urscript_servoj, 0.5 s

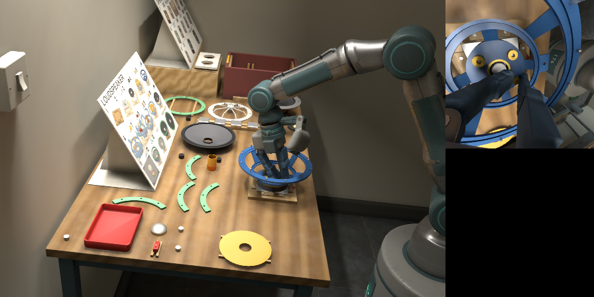R joints -1 25 101 1 75 -88, 471 15 54, -36 1 -93, -93 2 37, 13. Torso joints 15. Base. Camera 185 1121 762, 35 -80 -49, -90 -44 8
servoj([-0.0210, 0.4299, 1.7692, 0.0229, 1.3153, -1.5349])
rq_move(219)
set_torso([0.015])
set_base([0.000, 0.000, 0.0000])

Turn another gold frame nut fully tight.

servoj([0.0353, 0.4214, 1.7977, 0.1371, 1.2666, -1.2668])
rq_move(254)
set_base([0.000, 0.000, -0.0005])
